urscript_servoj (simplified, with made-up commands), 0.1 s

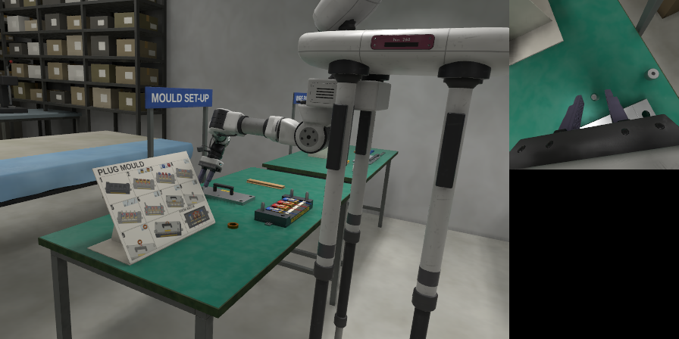R joints -3 93 113 67 96 94 37, 819 -188 82, 10 49 -86, 98 -20 0, 40. Torso joints 682. Base. Camera -156 1115 523, 47 -86 -22, -87 -49 6
servoj([-0.0463, 1.6277, 1.9756, 1.1647, 1.6841, 1.6399, 0.6528])
rq_move(163)
set_torso([0.682])
set_base([0.000, 0.000, 0.0000])

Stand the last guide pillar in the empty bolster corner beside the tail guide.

servoj([-0.0386, 1.5925, 1.9948, 1.1457, 1.7024, 1.6103, 0.6476])
set_base([0.000, 0.000, -0.0001])
